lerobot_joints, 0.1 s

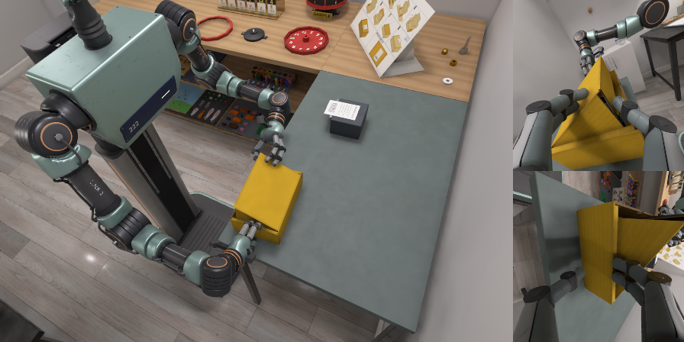R joints 16 7 89 59 -105 -84, 477 -106 884, -9 75 -65, -10 64 76, 38, tips 0 -28 145, 12 27 147, -12 27 147. L joints -14 24 107 104 -70 -27, 395 116 935, 23 -96 -14, -85 -13 -52, 40, tips 0 28 143, 12 -22 144, -12 -36 146. Torso joints 732. Base. Camera 768 -406 1764, -37 46 -81, 87 49 -11
{"right_j1.pos": 16.2, "right_j2.pos": 7.3, "right_j3.pos": 88.5, "right_j4.pos": 58.5, "right_j5.pos": -104.8, "right_j6.pos": -84.1, "right_grip.pos": 30, "right_thumb_x.pos": 0.0, "right_thumb_y.pos": -28.3, "right_thumb_z.pos": 145.5, "right_index_x.pos": 11.5, "right_index_y.pos": 27.3, "right_index_z.pos": 146.6, "right_middle_x.pos": -11.5, "right_middle_y.pos": 27.0, "right_middle_z.pos": 146.5, "left_j1.pos": -14.1, "left_j2.pos": 23.5, "left_j3.pos": 106.6, "left_j4.pos": 103.8, "left_j5.pos": -70.5, "left_j6.pos": -27.3, "left_grip.pos": 31, "left_thumb_x.pos": 0.0, "left_thumb_y.pos": 28.0, "left_thumb_z.pos": 143.4, "left_index_x.pos": 11.5, "left_index_y.pos": -21.7, "left_index_z.pos": 143.7, "left_middle_x.pos": -11.5, "left_middle_y.pos": -35.9, "left_middle_z.pos": 146.4, "t1.pos": 731.6, "forward.pos": 0.0, "left.pos": 0.0, "turn_left.pos": 0.0}

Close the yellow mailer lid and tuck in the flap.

{"right_j1.pos": 15.9, "right_j2.pos": 6.7, "right_j3.pos": 87.8, "right_j4.pos": 56.1, "right_j5.pos": -104.8, "right_j6.pos": -84.6, "right_grip.pos": 19, "right_thumb_x.pos": 0.0, "right_thumb_y.pos": -28.3, "right_thumb_z.pos": 145.5, "right_index_x.pos": 11.5, "right_index_y.pos": 11.1, "right_index_z.pos": 143.6, "right_middle_x.pos": -11.5, "right_middle_y.pos": 13.1, "right_middle_z.pos": 143.7, "left_j1.pos": -14.1, "left_j2.pos": 23.0, "left_j3.pos": 105.7, "left_j4.pos": 103.3, "left_j5.pos": -71.0, "left_j6.pos": -27.0, "left_grip.pos": 38, "left_thumb_x.pos": 0.0, "left_thumb_y.pos": 34.0, "left_thumb_z.pos": 144.4, "left_index_x.pos": 11.5, "left_index_y.pos": -32.7, "left_index_z.pos": 145.7, "left_middle_x.pos": -11.5, "left_middle_y.pos": -41.9, "left_middle_z.pos": 146.4, "t1.pos": 730.7, "forward.pos": 0.1, "left.pos": 0.1, "turn_left.pos": 0.0}
